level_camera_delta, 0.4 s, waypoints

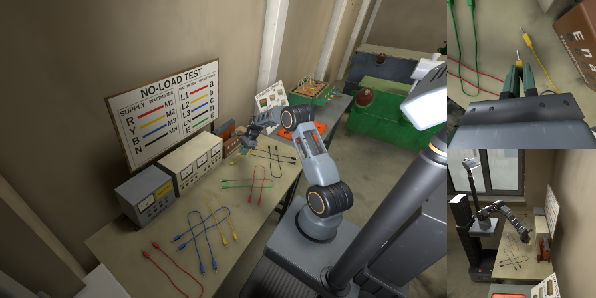R 126 780 959, -34 93 -15, -40 0 92, 11. Base. Camera 872, 1 62 78, 100 -2 0

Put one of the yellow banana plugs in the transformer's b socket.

R524498542501565500489 B500500500
